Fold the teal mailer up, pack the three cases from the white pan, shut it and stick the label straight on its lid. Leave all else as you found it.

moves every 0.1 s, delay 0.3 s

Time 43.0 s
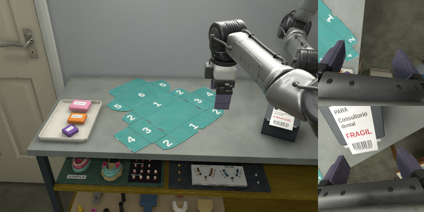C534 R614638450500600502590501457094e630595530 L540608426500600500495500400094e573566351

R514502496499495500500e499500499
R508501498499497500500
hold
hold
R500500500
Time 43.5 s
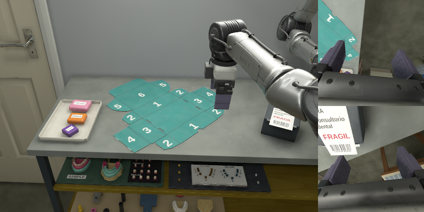C534 R624640447500600500595500469094e629595529 L540608426500600500495500400094e573566351

hold
R500500500500500500460 L502501499500501500462
R500500500500500500460 L511506496500507500500
R500500500500500500460 L522511493500514500500
L528514491500518500500
R500500500500500500460 L529514490500518500500
R500500500500500500460 L529515490500519500500
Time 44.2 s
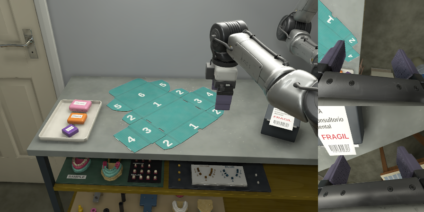C534 R624640447500600500595500469094e629595529 L542609425500600500491500400094e573566350

R500500500500500500460 L529515490500519500500
R500500500500500500465 L530515490500519500500
L530516490500519500500
L530516490500519499500
L530515490500519499500
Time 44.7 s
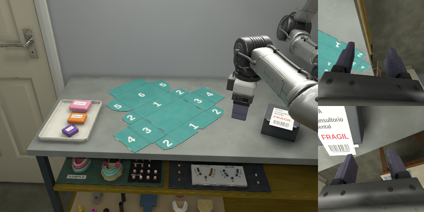C534 R624640447500600500595500469056e629595529 L557616419500600500458500409056e580567341

L530515490500520500500e509498488
L530515490500519500500e508497488
L529515490500519500500
L529515490500519500500
L530515490500519500500
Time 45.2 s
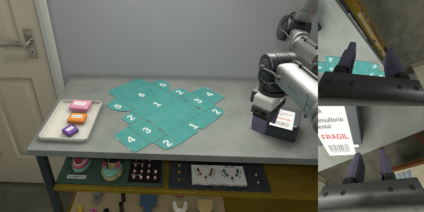C534 R624640447500600500595500469030e629595529 L575626413500600500426500433056e587567333

L530515490500519500500
L529515490500519500500
L529515490500519500500
L528514490500518500500
L525513491500516500500
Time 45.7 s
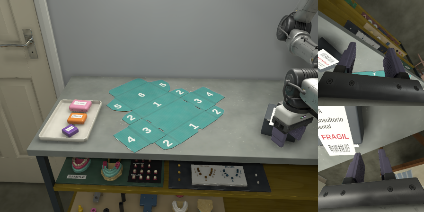C534 R624640447500600500595500469030e629595529 L590634407500600500407500463056e592568328

L515508495500510500500
hold
L500500500
hold
hold
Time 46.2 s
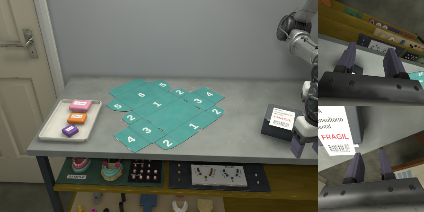C534 R624640447500600500595500469030e629595529 L602640403499600500401500488056e596568326

B502500497
B505500491
B509500483
B513500476
B517501469
B520501463
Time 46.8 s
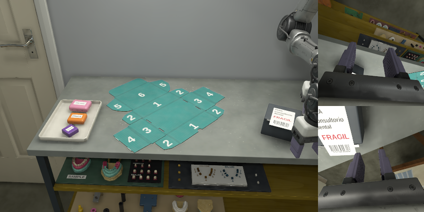C534 R624640447500600500595500468030e629595529 L601640404500600500401500489056e594568326

B524501457
B529503451
B533505445
B537506440
B541509435
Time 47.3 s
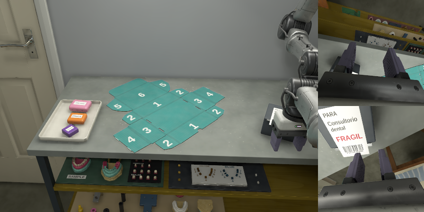C534 R615640451500600500590500457030e631595532 L587640411500600500400500501056e571568334

B544512431
B547515427
B549519423
B551523420
B552527418
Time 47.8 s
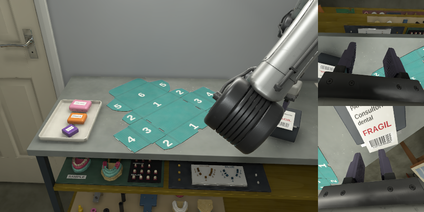C534 R595640458500600500576500435030e630595532 L558640426500600500403500526056e518568359

B552531416
B552535414
B550538413
B547542414
B544545415
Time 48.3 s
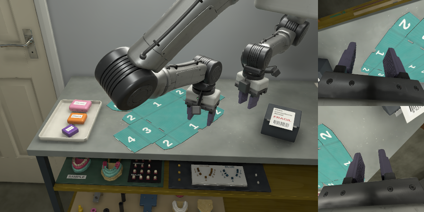C534 R573640465500600500556500417030e627595527 L528640444500600501414500551056e476568387

B541546415
B536547416
B531548419
B527547422
B523545425
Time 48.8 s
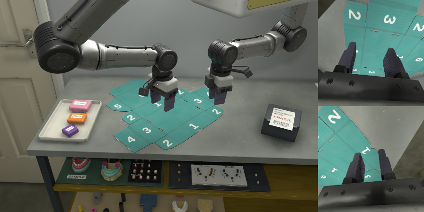C534 R544640472500600500524500403030e616595509 L495640468500600501437500578056e423568436

B519543428
B515541432
B511538437
B509534443
B507530448
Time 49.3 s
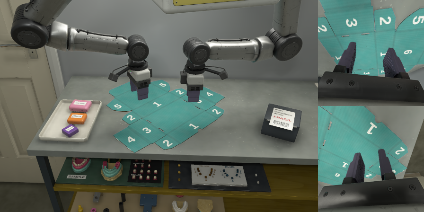C534 R527640475500600500499500400030e606595494 L478640483500600500459500591056e402568466

B504526454
B502522460
B502518466
B501515472
B500511479
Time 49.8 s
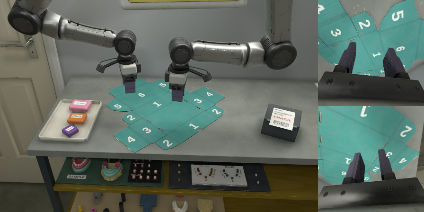C534 R513640475500600500477500403030e595595475 L468640494500600500480500598056e390568496

B500507487
B500503494
hold
hold
hold
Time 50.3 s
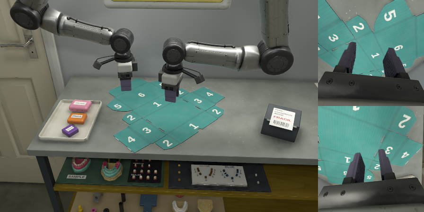C534 R509640475500600500469500405030e591595470 L466640498500600500488500599056e388568504

hold
R506505502500494500470 L508504500500495500500
R512509505500488500500 L518509501500490500500
R518512507500485500500 L528513502500487500500
R519513508500483500500 L531514502500484500500
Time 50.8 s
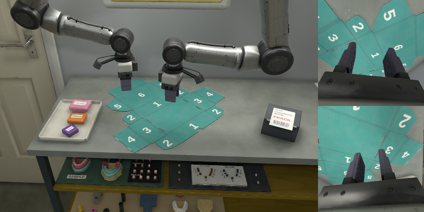C534 R510640475500600500470500405030e591595470 L466640498500600500487500599056e388568504

R520515508500482500500 L532516501500483500500
R520515508500481500500 L533516501500482500500
R519514507500481500500 L533516502500482500500
R519514507500482500500 L532516502500482500500
R519514508500482500500 L533518503500483500500e534517494
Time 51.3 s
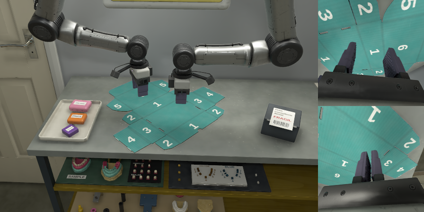C534 R520648479500600500503500400000e601589477 L483648498500600500458500591056e404581501

R520514508500482500500 L535522505500484500500e536516496
R520515508500482500500 L533527512500489499500
R520515508500481500500 L527531515500494499500
R519514508500481500500 L517529513
R519514508500482500500 L509524509500499500500
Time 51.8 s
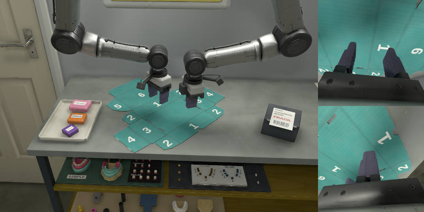C534 R530654483500600500533500406000e607585482 L499658500500600500434500575056e418589498

R518516507500483500500 L503519504
R516517507500485500500 L501514501
R511519505500489500500 L500508500
R506520502500494500500 L500504499
R503518500
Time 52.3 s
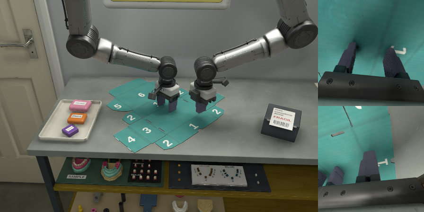C534 R541664487500600500564500423000e613579488 L506671505500600500432500573056e431593497

R501515499 L500504499500501500500
R498509494500503500500e494505498 L500504497500503500500
R496505487500506500500 L499504494500506500500
R493505480500508500500 L498504490500508500500
R490505472499509500500 L497504487500509500500
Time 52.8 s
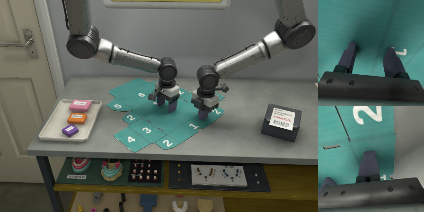C534 R542671487500600500568500427000e611580488 L506671505500600500432500573056e431593497

R488505469499510500500 L497504486500511500500
R487505467499511500500 L497504486500512500500
R486505466499512501500 L496504484500512500500
R486505466499512501500 L497504484500513500500
R486505465499513500500 L497504483500513500500e501499503
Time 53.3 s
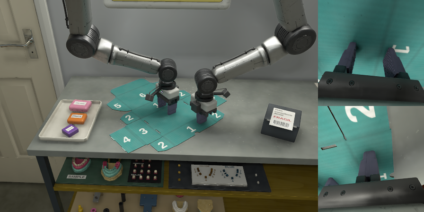C534 R539671480501600501556501417000e609583483 L506671501500600500444500583056e431593497

R485505464499513500500 L498504482500513500500e501499503
R484505465499513500500 L498504482500514500500e502500502
R483505463499514500500 L498504480500514500500
R484505466499514500500 L499504481500514500500
R484505467499513500500 L499504481500514500500
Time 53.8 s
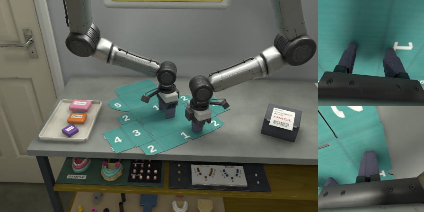C534 R532671464500600501534501406000e605589469 L505671493500600500466500594056e430592499

R483505468499513500500 L500504481500513500500
R483505469499513500500 L500504481500513500500
R484505471500512500500 L500504481500513500500
R484505472500511500500e485506481 L500504482500512500500
R485505474499511500500 L500504482500510500500
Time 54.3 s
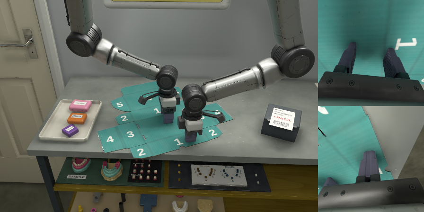C534 R525671451500600500510500400000e599593457 L506671486500600500490500599055e432592499

R487505476499510500500 L500504484500509500500
R488505477499509500500 L500504485500509500500
R489505481499507500500 L500504487500508500500
R493505487499504500500
L499504494
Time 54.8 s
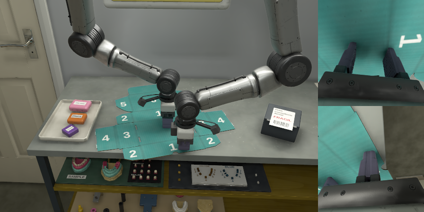C534 R519671442500600501493501400000e595595449 L506671479500600500506500600056e433593498

hold
hold
R494505492499503500500 L499504496500503500500
R491505490499506500500 L500504494500506500500
R487505489499509500500 L501504493500509500500
R485505489500511500500 L501504493500510500500
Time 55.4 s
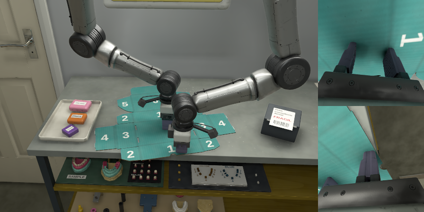C534 R517671439500600501488501401000e592596445 L507671477500600500512500599055e434593498

R483505489500511501500 L501504493500511500500
R483505490500511501500 L502504493500511500500e509499506
R484505492500510500500 L502504494500510500500
R486505493500508500500 L501505494500508500500
R491505496499505500500 L500505497500505500500
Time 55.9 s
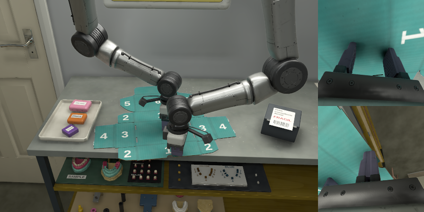C534 R513671435500600500473500404000e588596440 L507671475500600500526500596056e436592499

R493505498
R494505499500501501500
hold
hold
R494503499500496501500 L498499501
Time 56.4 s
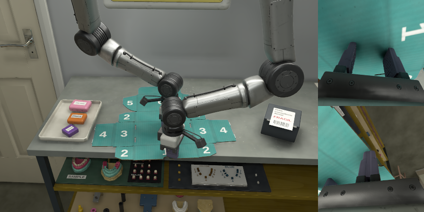C534 R509671433501600500463500407000e585597437 L508671473500600500537500593056e438592501

R494500499500491501500 L495495503
R496497500499485500500 L490497507500501500500
R500493501499482500500e501501516 L488501509
R501490500500481500500e502500516 L492507507
R503491497502481500500 L497510503
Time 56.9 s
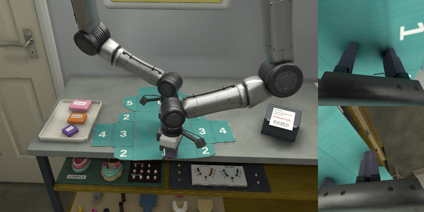C534 R507671432500600500471500404000e584597439 L506670474500600500537500593056e436591503

R506494490506485500500 L500508500
R512497485511490500500
R514503482516495500500
R512511485518498501500
R506521495517500501500
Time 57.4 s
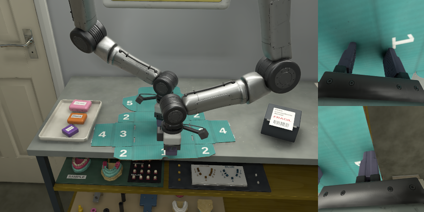C534 R509667430500600506502506400000e586597442 L504671476500600500538500593056e435590503

R502524507514500501500
R499510512512500501500e491503502
R500490513512500501500
R499477514513500501500
R499472519515500501500
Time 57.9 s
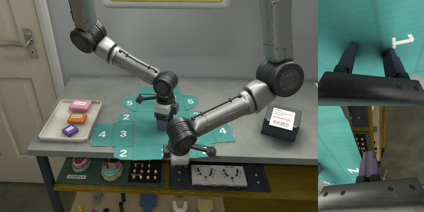C534 R513675428498594535505535406000e583597437 L504671476500600500538500593056e435590503

R498472527513500501500
R498476534508500501500
R497484539502500500500e508501521
R498491539496500499500e507502525
R498500539493500499500e506502526
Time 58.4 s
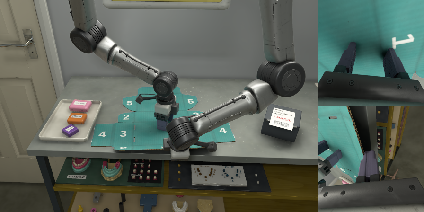C534 R512662435497584554504554416000e586596438 L504671476500600500538500593056e435590503

R498509537492500499500
R499515530492500500500
R499516523493500500500
R500511514
hold
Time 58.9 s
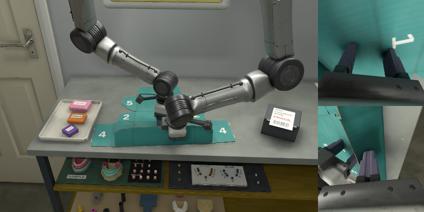C534 R511660452498588547504547412000e589597448 L504671476500600500538500593056e435590503

hold
hold
hold
hold
hold
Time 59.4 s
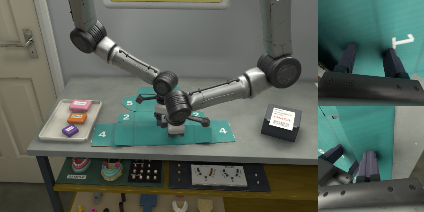C534 R511664456498591541504541409000e589597451 L504671476500600500538500593056e435590503

hold
hold
hold
hold
R501491500498502501500
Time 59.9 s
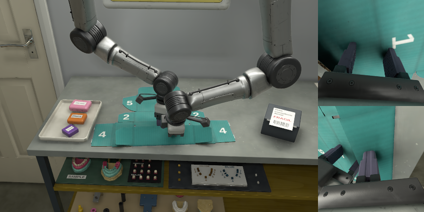C534 R511664456498591541504541409000e589597451 L504671476500600500538500593056e435590503

R503479494495505502500
R512472492492509504500
R524472493489512506500e532487497
R537478499488513508500
R544486505488513509500 L500507500500499500500
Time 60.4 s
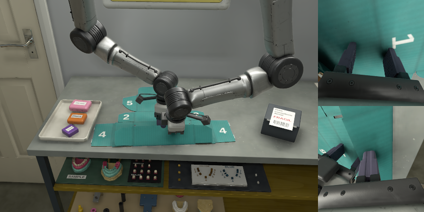C534 R511659455498593537499537407000e593596449 L504671476500600500538500593056e435591503

R545491508489513510500 L499505500500495500500
R541492511489512510538 L498502500500490500500
R533494515489512511500 L497497499500485500500
R524496519489512512500 L496492499500481500500
R516498522489512512500 L496488498500480500500
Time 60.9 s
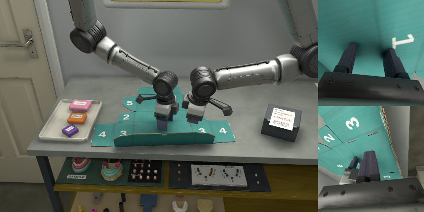C534 R529650455490597521475517405000e613586449 L504671476500600500536500593056e434590503

R512501525490512512500e519481518 L494485496501481500500
R509502526490512512500 L489478486504485500500
R509502526489512512500 L482472475506490500500e480501486
R508501526490512512500 L479468465507495500500e481500484
R509502527490512512500 L479469463509499500493
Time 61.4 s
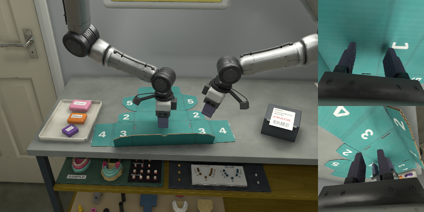C534 R542648465472596506453491412031e630572456 L502666475500600500505500600056e428592498

R508501527490512512500 L483477456511500501500
R509501527490512512500 L489487450513500501500
R509501526490511512500 L495498449514501501500e514513462
R508501526490511512500 L499505455513501501500e514512460
R505501523491509510500e500487534 L500511475508500501493e506507467
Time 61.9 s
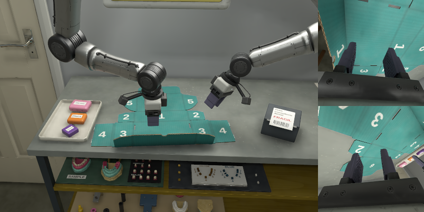C534 R547648481449586497439462430038e637562467 L491651455499598517495483598056e420595483

R503501518493507508500e497489531 L499514492502500501493e499502482
R503502517494505506500e497493521 L499516505500500500493e499500496
R503503516494505506500e497500507 L500516505500500500493e501500501
R501504520492505508500e496511491 L500515504500500500493
R499505525490505511500e492520483 L499515504500500500493
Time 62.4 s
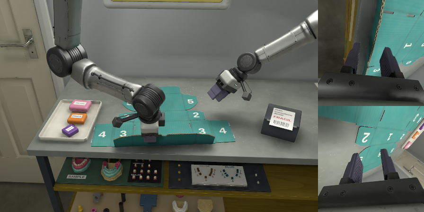C534 R551649493433574495438441448038e637557481 L490655441498595532496468595038e423598470

R496507530488504513500 L499511504500500500493
R492510534487502514500 L500505502500500500493
R489512537487499515500 L500501501500500500493
R487513537488498515500 L499500500500500500493
R488512532489498513500 L500500499500500500493
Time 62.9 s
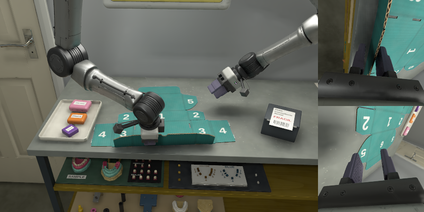C534 R551652504422562490445425462038e634564477 L490662443498595532496467594024e423598471

R491510525491498510500 L500500500
R495506516494499506500
L500500500
R500501501
L500500499499500500497
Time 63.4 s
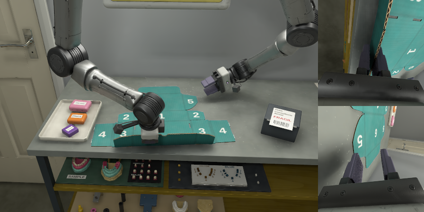C534 R545658523409535477469407480038e612579488 L490662443498595533496467594009e424598471

hold
L500500500500500500497
L500499500500500498500
L499496500499500496500
L497492501498500493500
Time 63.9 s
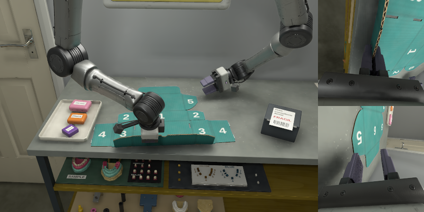C534 R545658524409534476470407480038e612580488 L489662443498595532496468595003e423598471

L496490501498500491500
L496490501498501491500
L498492501498500493500
L499495501499500495500
hold
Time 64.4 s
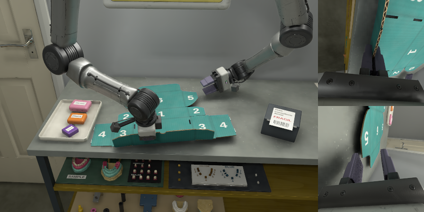C534 R545658524409535476470407480038e612580488 L488659443507595530493471595002e418596473

hold
hold
hold
R500500500499500500492
R498500501496500499500 L500500500500500499500
R494499501493500498500
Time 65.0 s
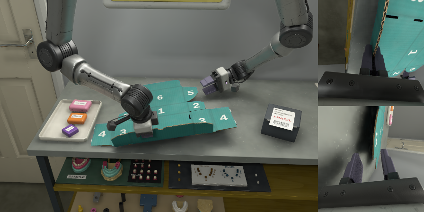C534 R545658524409535476470407480038e612580488 L488657444513595528492473596002e415595474

R490499501489500498500
R486500501486500497480e488501514
R480503498490500498500
R477505495495500499500
R479506492
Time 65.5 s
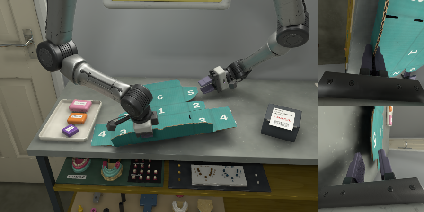C534 R541658524410533471467406495021e608580492 L488657443514595528492473596002e414595474

R485505495
R492503497
hold
hold
R500499500500500500490
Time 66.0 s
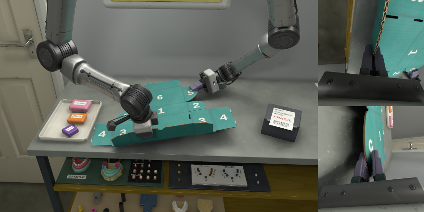C534 R532660522410532469466406500010e603583492 L488657444514595528491473596002e414595474

hold
R500500500
hold
hold
hold
R501500500501500500500 L501500500499500499500
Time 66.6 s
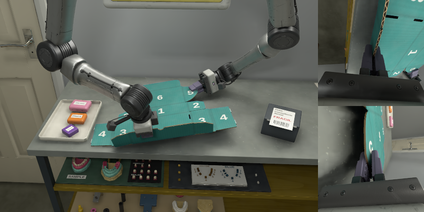C534 R532660521410532469466406500004e603583492 L488657444514595528492473596002e414595474

R501498499505500500500 L502503501495500501500
R501496498510499501500 L502506503491500503500
R501495497514500502500 L503509505488500505500e507500513
R501494495517500503500 L503511506486500507500
R501493494518500503500e517496487 L504510505487499507500
R501492494518500504500e515496487 L503507504490499505500
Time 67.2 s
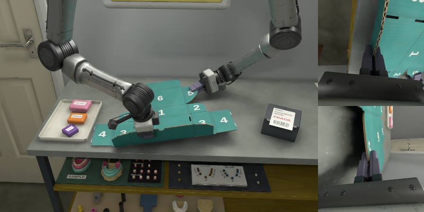C534 R532659521410534471467406493002e605582491 L488658444511597521493479598002e415595476

R500493494515499503500 L501505503495499502500
R500495495513499502500 L500504501
R499493494511499502500
R500490492511500502500
R500486489513500502500
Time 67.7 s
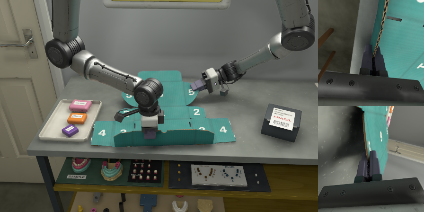C534 R533655518409537482472412462002e613580483 L490661446500600501496499600002e419595481

R500483486516499502500
R500481484518499503500 L500504501500499499500
R500482481518498503500
R500483479517498503500e515492479
R500484476517498503500
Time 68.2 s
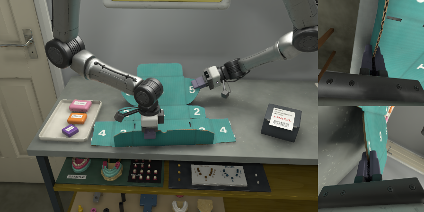C534 R533648514408538492474424441002e621577474 L490661446500600501496499600002e419595482

R499484473516497503500
R499485470516496503500
R500487467516495503500
R500489466516495503500
R501492463515496503500
